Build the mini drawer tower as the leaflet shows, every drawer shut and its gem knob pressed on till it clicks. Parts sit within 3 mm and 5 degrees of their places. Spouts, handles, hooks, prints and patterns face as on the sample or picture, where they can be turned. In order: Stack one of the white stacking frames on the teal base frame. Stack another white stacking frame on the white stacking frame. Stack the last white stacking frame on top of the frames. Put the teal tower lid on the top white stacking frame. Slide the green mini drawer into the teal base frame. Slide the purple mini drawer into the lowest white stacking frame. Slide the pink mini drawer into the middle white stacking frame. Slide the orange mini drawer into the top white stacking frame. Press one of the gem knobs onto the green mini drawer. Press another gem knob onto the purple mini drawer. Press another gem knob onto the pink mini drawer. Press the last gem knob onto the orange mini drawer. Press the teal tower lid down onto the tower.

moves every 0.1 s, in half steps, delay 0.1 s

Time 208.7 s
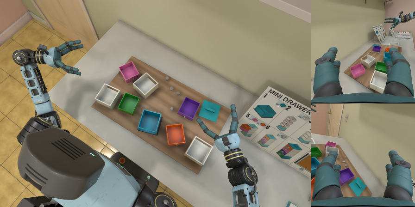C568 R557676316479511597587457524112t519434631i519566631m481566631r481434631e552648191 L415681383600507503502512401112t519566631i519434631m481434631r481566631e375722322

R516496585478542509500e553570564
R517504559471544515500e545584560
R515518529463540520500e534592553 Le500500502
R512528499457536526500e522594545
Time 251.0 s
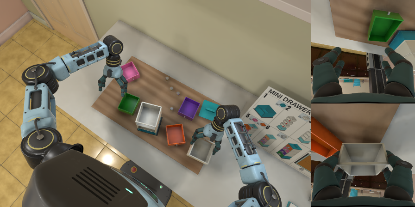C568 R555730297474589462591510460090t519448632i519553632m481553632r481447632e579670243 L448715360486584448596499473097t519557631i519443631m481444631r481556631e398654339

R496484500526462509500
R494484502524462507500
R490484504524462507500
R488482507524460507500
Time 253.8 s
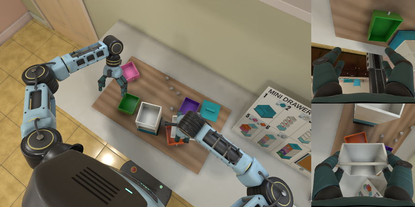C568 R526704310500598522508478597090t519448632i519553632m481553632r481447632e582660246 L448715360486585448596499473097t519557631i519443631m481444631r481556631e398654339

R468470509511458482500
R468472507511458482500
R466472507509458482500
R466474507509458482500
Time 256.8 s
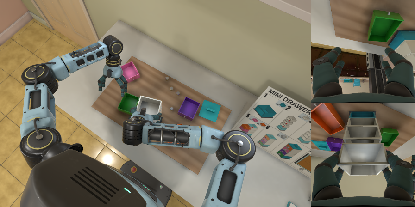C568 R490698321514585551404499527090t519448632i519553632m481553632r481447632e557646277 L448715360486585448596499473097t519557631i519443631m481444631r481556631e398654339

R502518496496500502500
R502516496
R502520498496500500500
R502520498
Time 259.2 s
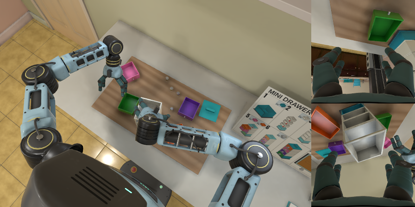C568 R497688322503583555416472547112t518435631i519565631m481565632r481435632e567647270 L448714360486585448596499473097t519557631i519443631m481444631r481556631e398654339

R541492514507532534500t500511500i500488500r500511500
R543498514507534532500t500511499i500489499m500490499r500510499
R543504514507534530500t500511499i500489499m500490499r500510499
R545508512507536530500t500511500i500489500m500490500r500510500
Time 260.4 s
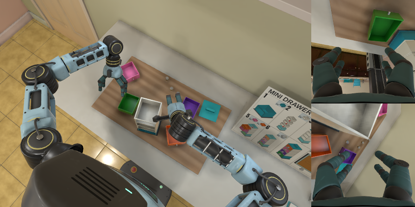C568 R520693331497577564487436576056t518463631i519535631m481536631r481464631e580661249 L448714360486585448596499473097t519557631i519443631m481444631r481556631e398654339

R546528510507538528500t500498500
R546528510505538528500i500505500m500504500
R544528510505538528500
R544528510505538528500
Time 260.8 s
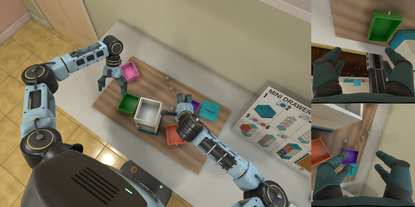C568 R528698334500574567516434573059t518462631i519537631m481537631r481463631e581665243 L448714360486585448596499473097t519557631i519443631m481444631r481556631e398654339

R544530508505538526500
R544530508505538526500
R542528508507536526500
R542528510507538528500
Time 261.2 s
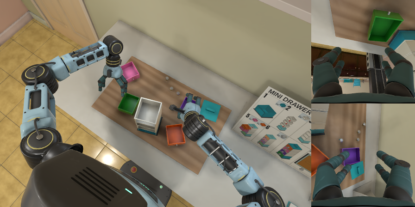C568 R536704336503573568543437565060t518462631i519538631m481538631r481462631e581669239 L448714360486585448596499473097t519557631i519443631m481444631r481556631e398654339

R542530510507538528500
R542530510505538528500e495518486
R542530508505538528500e493516488
R542530508507538526500e492516490
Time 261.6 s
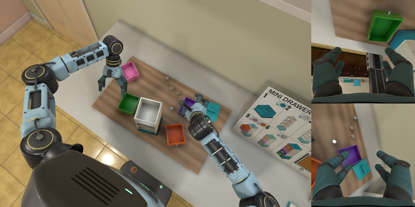C568 R543709339507571570566445550060t518462631i519538631m481538631r481462631e580673235 L448715360486585448596499473097t519557631i519443631m481444631r481556631e398654339

R542532508507538526500
R540530508507538526500
R540530508507538526500
R540532508507538526500
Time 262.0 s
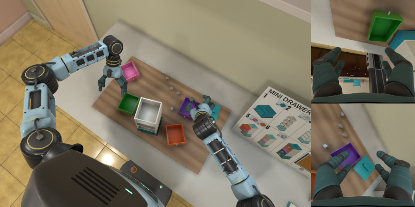C568 R551715341512570570584456531060t518462631i519538631m481538631r481462631e578676233 L448714360486585448596499473097t519557631i519443631m481444631r481556631e398654339

R542532510507538526500
R540532508507538526500
R540532508507538526500
R540532508507540526500
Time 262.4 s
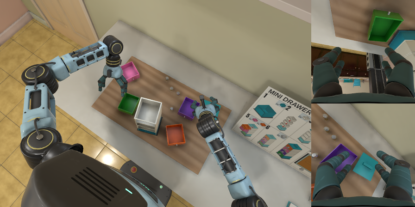C568 R558720343516570569595470508060t518462631i519538631m481538631r481462631e575680232 L448714360486585448596499473097t519557631i519443631m481444631r481556631e398654339

R540532508507540526500
R540534506507540526500e482518509
R540532508507538524500
R538532506507536522500
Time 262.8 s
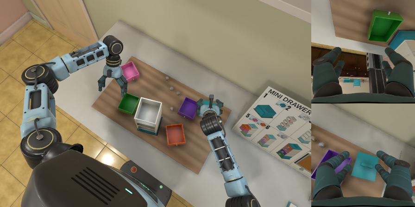C568 R566727345522571567598486484060t518462631i519538631m481538631r481462631e572684233 L448715360486585448596499473097t519557631i519443631m481444631r481556631e398654339

R534528507507534520500
R526522503507528516500
R518516501507520512500
R510508500504512506500
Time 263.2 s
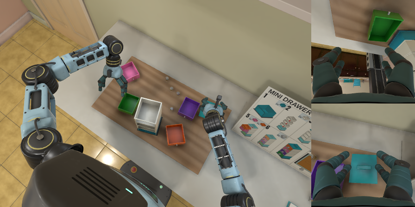C568 R572732346526571565593498465060t518462631i519538631m481538631r481462631e568687234 L448714360486585448596499473097t519557631i519443631m481444631r481556631e398654339

hold
hold
hold
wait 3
R500498498
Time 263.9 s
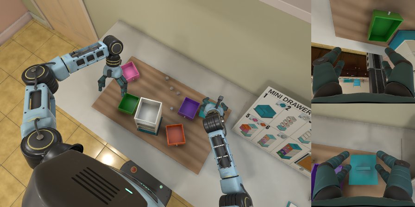C568 R573732347527571565592500461060t518462631i519538631m481538631r481462631e567688234 L448714360486585448596499473097t519557631i519443631m481444631r481556631e398654339

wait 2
R500510498
R500522498
R500538498
R500544498
R500540498
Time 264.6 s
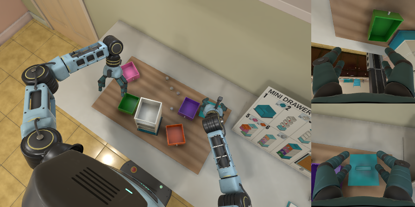C568 R573736347527571565592500461060t518462631i519538631m481538631r481462631e566688235 L448714360486585448596499473097t519557631i519443631m481444631r481556631e398654339

R500530498t500506500i500494500m500494500r500506500
R500516496t500512500i500488500m500488500r500512500
R500508496t500512500i500488500m500488500r500512500
Rt500512500i500488500m500488500r500512500
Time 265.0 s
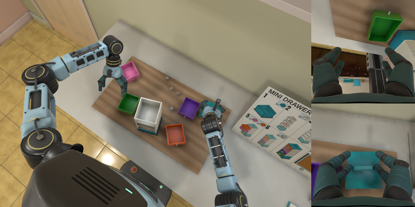C568 R573742347527571565592500461050t518467631i519533631m481533631r481467631e564690235 L448715360486585448596499473097t519557631i519443631m481444631r481556631e398654339

Rt500500499i500498499m500496499r500504499
R502500498t500504498i500490497m500486496r500514496
Rt500511496i500480493m500474492r500526492
Rt500517494i500474489m500467487r500533487
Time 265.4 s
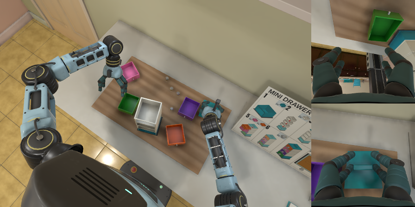C568 R573742347527571565592500461033t518475630i519524630m481530631r481470631e564690235 L448714360486585448596499473097t519557631i519443631m481444631r481556631e398654339

Rt500512496i500481492r500533488
Rt500505498i500491496m500468488
Ri500499500
Rt500495502i500507504m500477493r500524493
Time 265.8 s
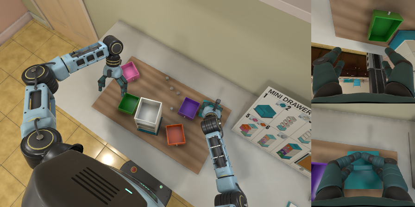C568 R573742347527571565592500461000t518489625i519502622m481529631r481471631e564690235 L448714360486585448596499473097t519557631i519443631m481444631r481556631e398654339

Rt500489504i500516506m500487497r500514497
Rt500489504m500488498r500512498
Rt500501500i500499500m500475493r500525493
Rt500511496i500485493m500467488r500533488
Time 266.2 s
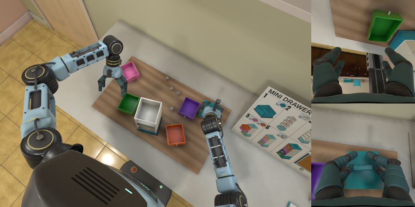C568 R573742347527571565592500461020t518479629i519515628m481530631r481470631e564690235 L448714360486585448596499473097t519557631i519443631m481444631r481556631e398654339

hold
Rt500506497i500491495
Rt500501500i500498500
R502492496t500495502i500507504m500477493r500524493
R502474496t500489504i500516506m500487497r500513497e514488499
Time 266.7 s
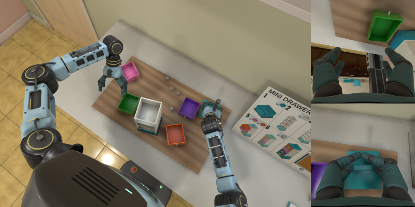C568 R573742347527571565592500461000t518489626i519502623m481529631r481470631e564690235 L448714360486585448596499473097t519557631i519443631m481444631r481556631e398654339

R508456492500498500500t500489503i500516505m500489497r500512497
R515444483t500500499i500500499m500476493r500524493
R515440473498496500500t500511496i500485493m500467488r500533488
R501434470498494500500
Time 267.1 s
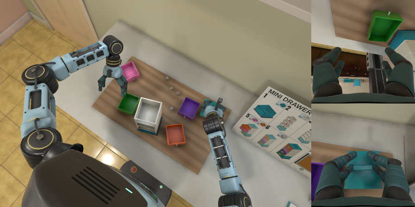C568 R574736346527571565592500462019t518480629i519515628m481530631r481470631e567688234 L448715360486584448596499473097t519557631i519443631m481444631r481556631e398654339

R475424473498492500500t500506498i500490496
R447414476500492500500i500498500
R425406481500492502500t500498501i500503502m500472490r500529490e512488501
R411402484500494502500t500492503i500511505m500481495r500519495e505490516
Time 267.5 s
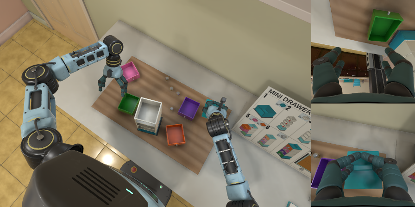C568 R571723341524571566594500465000t518489626i519502623m481529631r481471631e572685229 L448714360486584448596499473097t519557631i519443631m481444631r481556631e398654339

R405402486498494502500t500492503i500512505m500483496r500517496e499492528
R401404488500494502500t500501499i500498499m500471490r500529490e492496538
R399406488500494504500t500508497i500490495m500468488r500533488
R397408486500494504500i500488494
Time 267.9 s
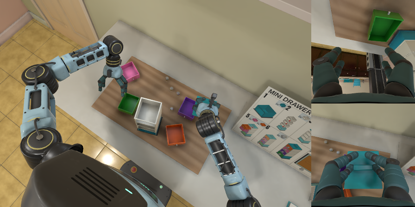C568 R555707338521572566595501469012t518483628i519511627m481529631r481470631e572684232 L448714360486584448596499473097t519557631i519443631m481444631r481556631e398654339

R393412487t500504499i500494497r500532488
R389416485500496502500t500501500i500499499
R385422485502496502500t500495502i500507503m500476493r500523493e457494578
R379432483t500489504i500516506m500487497r500513497e449492580
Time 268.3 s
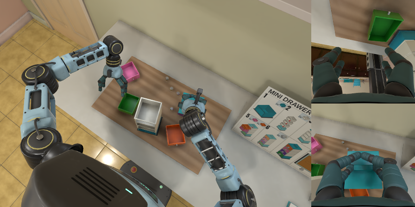C568 R537691336518572567596502472000t518489626i519503623m481529631r481471631e567684243 L448714360486585448596499473097t519557631i519443631m481444631r481556631e398654339

R373448483t500489503i500516505m500488497r500511497e439492581
R369464480500498500500t500500499i500501500m500477493r500523493
R371482479500498498500t500511495i500485493m500468488r500533488
R377496477502500496500m500468488
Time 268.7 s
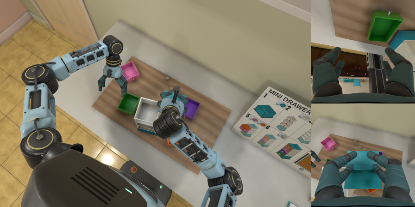C568 R515681333517571568596503473020t518480629i519516628m481530631r481470631e557683256 L448715360486585448596499473097t519557631i519443631m481444631r481556631e398654339

R393506481t500506498i500489495m500468488
R417508484502500498500t500501500i500497499e445496530
R447508488500500498500t500498501i500502501m500471490r500528490
Rt500492503i500511505m500481495r500519495
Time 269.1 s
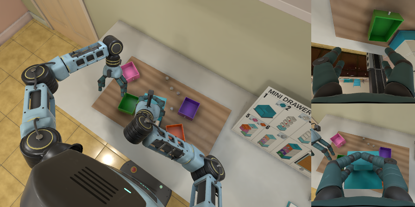C568 R495682330519570568596501473000t518489625i519503623m481529631r481471631e544683264 L448715360486585448596499473097t519557631i519443631m481444631r481556631e398654339

R494500494t500492503i500512505m500483496r500517496
Rt500501500i500499500m500471490r500529490
Rt500508497i500490495m500467488r500532488
hold
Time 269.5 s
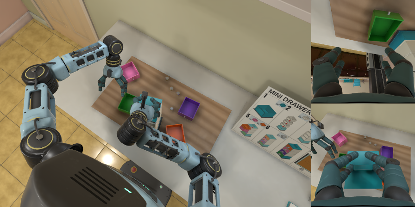C568 R492682330520571568596500473012t518483628i519511627m481530631r481470631e542682266 L448715360486585448596499473097t519557631i519443631m481444631r481556631e398654339

Rt500504499i500494497m500468488r500532488
R500504498t500501500i500498499
R500518498t500497501i500504502m500474491r500527491
R500532498t500491503i500513505m500484496r500517496
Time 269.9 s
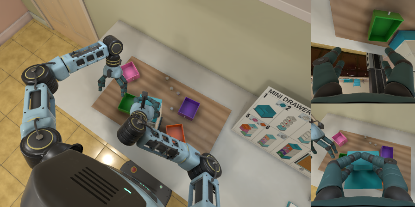C568 R492682330519571568596500473000t518489626i519503623m481529631r481471631e542682265 L448715360486585448596499473097t519557631i519443631m481444631r481556631e398654339

R502536496t500493502i500509504m500481495r500519495
R502532496t500503499i500496498m500470489r500531489
R502524496t500508497i500489495m500468488r500532488
R502520498m500468488r500532488
